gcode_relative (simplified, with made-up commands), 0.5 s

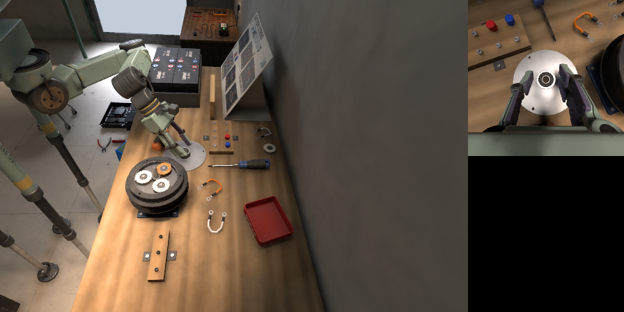R 635 -165 42, 52 -28 -81, -48 -88 0, 46. Camera 649 -766 636, 18 66 -73, 98 -19 7

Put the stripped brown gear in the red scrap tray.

G91 G1 X-6.2 Y-24.2 Z78.5 A7.8 B14.1 C22.2 S46.3
